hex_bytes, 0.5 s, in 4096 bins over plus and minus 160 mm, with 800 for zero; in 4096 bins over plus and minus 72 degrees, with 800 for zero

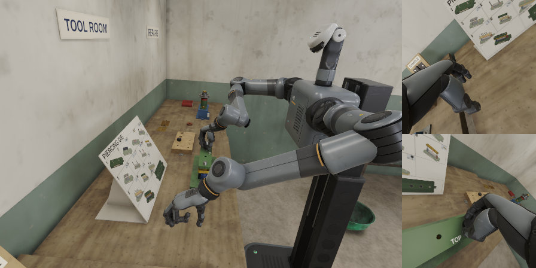R 55 488 1040, -3 100 1, -62 -3 79, 21, tips 17 28 123, 25 65 124, 6 65 124, -14 43 56. L -15 520 560, 0 100 0, 100 0 -6, 65, tips 17 -6 123, 27 -87 125, 6 -87 125, -13 -40 66. Base. Camera 633, 2 38 92, 100 -6 0

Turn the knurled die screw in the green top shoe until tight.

7FD7E8805808800376B5F7FB79D80580083780180084780780080080080080080080080080052B800800800800800800800800800800800800800800800
